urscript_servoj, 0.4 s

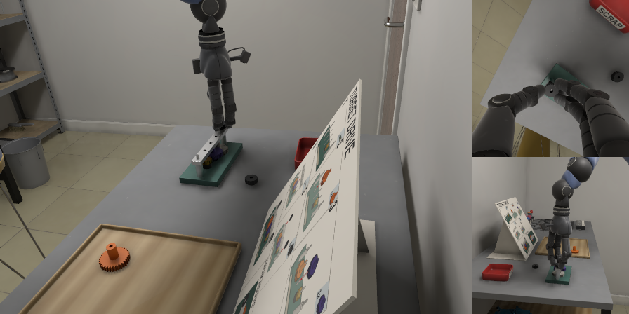R joints 136 -1 -140 98 -35 39 -94, 762 85 905, 0 -1 -100, 21 -98 1, 15, tips 0 -20 176, 15 17 177, -15 18 178. Torso joints 504. Base. Camera 795 -805 1282, -1 88 -48, 100 -4 -8
servoj([2.3685, -0.0259, -2.4382, 1.7040, -0.6140, 0.6853, -1.6463])
rq_move(230)
set_thumb([0.000, -0.020, 0.176])
set_index([0.015, 0.017, 0.177])
set_middle([-0.015, 0.018, 0.178])
set_torso([0.504])
set_base([0.000, 0.000, 0.0000])

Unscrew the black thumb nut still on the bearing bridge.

servoj([2.3656, -0.0200, -2.4323, 1.7067, -0.6219, 0.6822, -1.7462])
rq_move(224)
set_thumb([0.000, -0.023, 0.176])
set_index([0.015, 0.019, 0.178])
set_middle([-0.015, 0.020, 0.178])
